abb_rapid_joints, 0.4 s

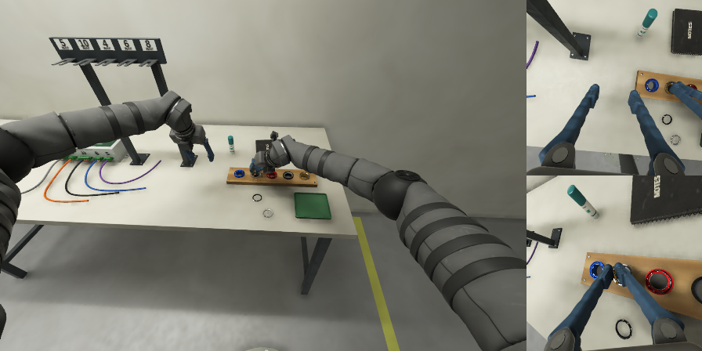R joints 74 6 -92 53 -115 42 -154, 749 87 854, 47 47 -75, 33 -88 -34, 3. L joints 93 42 -101 81 -123 76 -158, 705 282 945, 38 0 -93, 0 -100 0, 60. Camera 102 6 1431, 72 5 -69, 7 -100 0
T_ROB_R: MoveAbsJ [74.4,6.3,-92.2,53.3,-115.2,42.2,-153.8], vmax, fine, tool0;
T_ROB_R: g_MoveTo 3.1;
T_ROB_L: MoveAbsJ [92.7,41.9,-101.0,80.9,-122.8,75.7,-158.3], vmax, fine, tool0;
T_ROB_L: g_MoveTo 59.8;

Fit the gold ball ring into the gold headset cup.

T_ROB_R: MoveAbsJ [75.8,8.2,-92.3,56.3,-116.0,43.2,-151.9], vmax, fine, tool0;
T_ROB_R: g_MoveTo 0.0;
